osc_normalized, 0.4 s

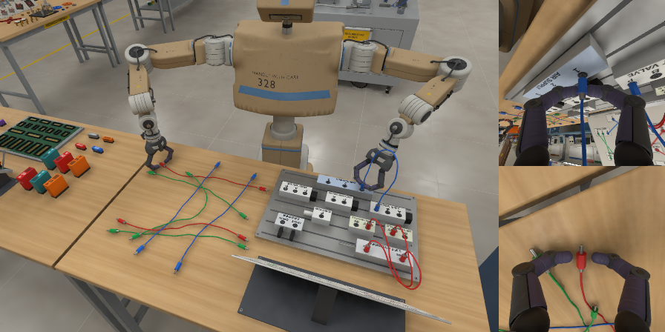R 308 -485 -2, 0 0 -100, -85 52 0, 26, tips 0 -21 129, 0 21 130. L 373 315 64, 31 -36 -88, 74 68 -1, 7, tips 0 13 130, 0 -11 130. Base. Camera 1177 97 871, -72 -16 -68, -19 98 -4

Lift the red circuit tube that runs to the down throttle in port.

[-0.003, 0.000, -0.011, 0.000, 0.000, 0.000, 0.67, 0.000, 0.029, 0.000, 0.000, -0.026, 0.002, 0.001, 0.002, -0.009, 0.000, 0.000, 0.000, 1.00, 0.000, 0.000, 0.000, 0.000, 0.000, 0.000, 0.000, 0.000, 0.000]
